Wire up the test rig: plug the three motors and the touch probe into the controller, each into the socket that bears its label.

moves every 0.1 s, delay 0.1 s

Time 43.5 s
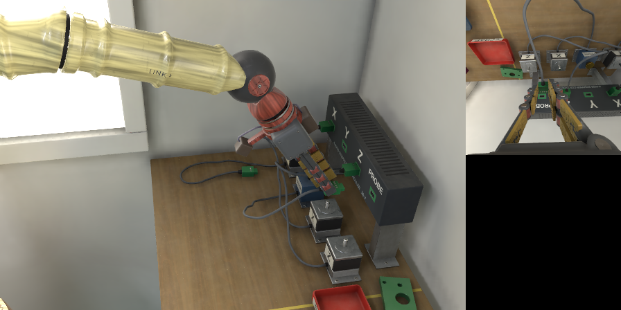C538 R550656431554583510483500599023e416574393

R516508501
R506502501
hold
hold
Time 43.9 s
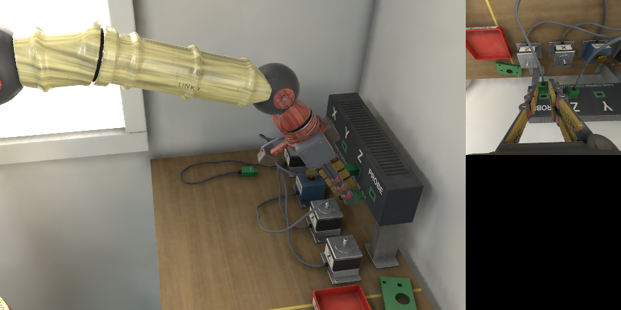C538 R556659432555583509483500599023e420577394

hold
R500499499
hold
hold
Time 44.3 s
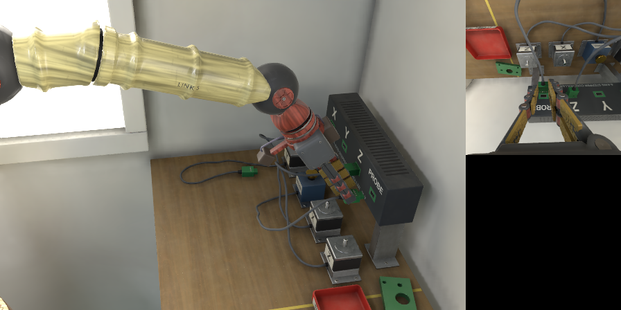C538 R556660432555583509483500599023e420577394

R499498499
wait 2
R504498499
R508498500
R509498500
R508498500
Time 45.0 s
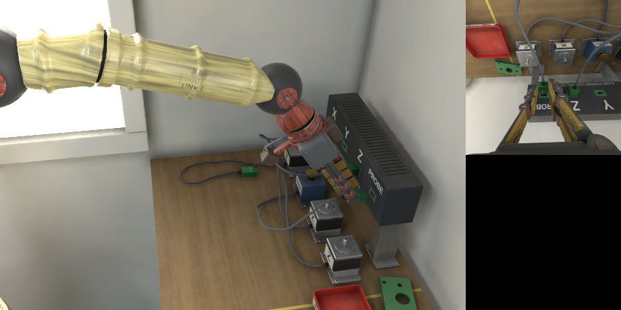C538 R559660432555583509483500599023e423579395

R507497500
R507498500
R508498501
R511499501
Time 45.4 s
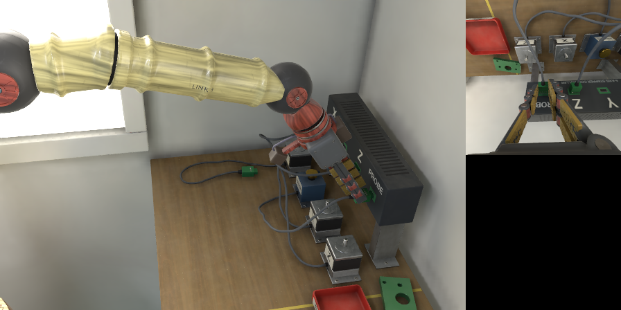C538 R562660433554583509483500599023e426581396

R513499502
R515500502
R511500501
hold
